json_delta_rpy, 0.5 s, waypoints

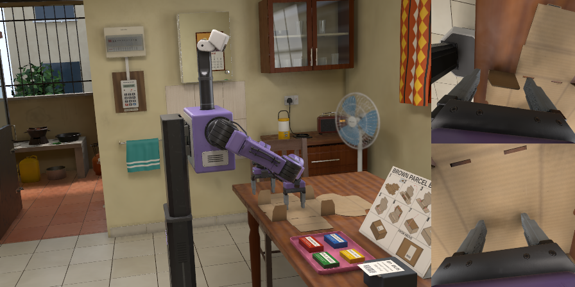R 450 34 778, 0 0 -100, -100 1 0, 70. L 337 172 826, 0 0 -100, 100 -1 0, 88. Base. Camera -240 -1903 1476, 16 97 -18, 98 -17 -6

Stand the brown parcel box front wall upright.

{"right": {"position": {"x": -0.1, "y": 0.0, "z": -19.8}, "rotation": {"roll": 0.1, "pitch": -0.3, "yaw": 0.1}}, "left": {"position": {"x": -0.3, "y": -0.4, "z": -31.6}, "rotation": {"roll": -0.1, "pitch": -0.1, "yaw": 0.1}}}
